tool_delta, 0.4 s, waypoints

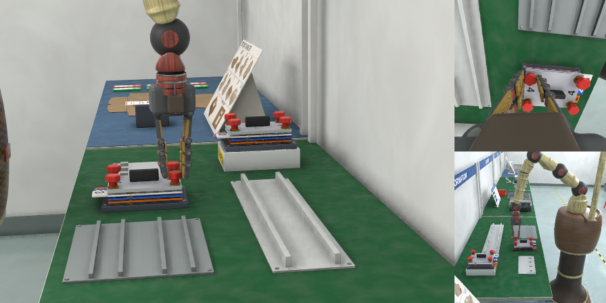R -122 392 1574, -1 100 2, -97 0 -25, 29. Base. Camera 1277, -1 22 97, 100 2 0

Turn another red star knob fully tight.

R500498501501500501515 B500500500
